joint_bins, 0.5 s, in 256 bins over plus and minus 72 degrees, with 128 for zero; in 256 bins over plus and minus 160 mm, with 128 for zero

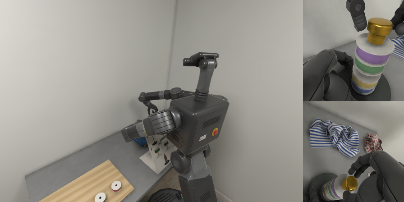R joints 84 -7 -110 35 83 -105 148, 551 -96 158, 0 0 -100, -31 -95 0, 35, tips 16 22 124, 24 72 125, 6 73 125, -10 40 66, -21 39 59. L joints 49 13 -79 58 57 -14 51, 554 -75 28, -4 -67 -74, -99 14 -7, 89, tips 16 5 124, 24 -99 126, 6 -99 125, -10 -40 66, -21 -39 59. Torso joints 396. Base. Camera -401 576 828, 75 -52 -41, -54 -84 6

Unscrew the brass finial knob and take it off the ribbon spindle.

126 132 136 136 117 127 125 24 129 147 123 127 118 125 128 119 126 128 128 125 128 128 126 128 128 127 127 129 129 127 234 127 128 128 128 128 128 128 128 128 128 128 128 128 128 128 128 128 128 128
